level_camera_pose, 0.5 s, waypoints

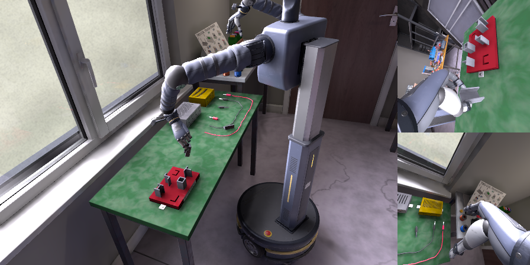R 195 392 1722, 0 100 0, -62 0 78, 96, tips 15 -12 123, 21 106 124, 4 106 125, -13 107 122, -28 104 102. L -128 790 1091, 36 93 8, -24 1 97, 20, tips 15 -22 124, 15 -68 125, 7 -45 62, -10 -43 56, -22 -42 51. Base. Camera 892, -4 55 84, 100 8 0
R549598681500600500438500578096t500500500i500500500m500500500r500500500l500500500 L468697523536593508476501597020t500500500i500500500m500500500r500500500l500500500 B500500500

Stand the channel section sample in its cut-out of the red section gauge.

L455698503553583485525501597005t501489498i501510497l501501501
